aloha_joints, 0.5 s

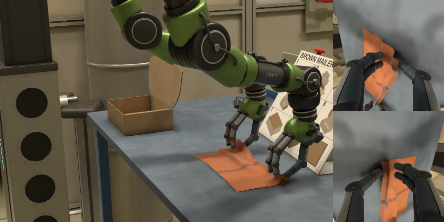R joints -14 18 58 -2 -68 -167, 484 -110 31, -53 -2 -85, -85 -2 53, 25, tips 0 -22 146, 12 20 147, -12 20 147. L joints -9 18 57 -2 -68 -163, 494 136 32, -52 -7 -85, 84 10 -53, 22, tips 0 21 146, 12 -19 147, -12 -19 147. Torso joints 784. Base. Camera -264 -1239 536, 35 90 -25, 93 -37 -4
[-0.162, 0.319, 1.000, -0.039, -1.180, -2.846, 0.18, 0.000, 0.021, 0.146, 0.012, -0.019, 0.147, -0.012, -0.019, 0.147, -0.242, 0.310, 1.011, -0.038, -1.179, -2.911, 0.20, 0.000, -0.022, 0.146, 0.012, 0.020, 0.147, -0.012, 0.020, 0.147, 0.784, 0.000, 0.000, 0.000]

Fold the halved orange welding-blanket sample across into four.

[-0.151, 0.391, 0.902, -0.042, -1.157, -2.820, 0.28, 0.000, 0.027, 0.146, 0.012, -0.026, 0.147, -0.012, -0.025, 0.147, -0.244, 0.293, 1.069, -0.057, -1.166, -2.904, 0.29, 0.000, -0.027, 0.146, 0.012, 0.026, 0.147, -0.012, 0.026, 0.147, 0.784, 0.000, 0.000, 0.000]
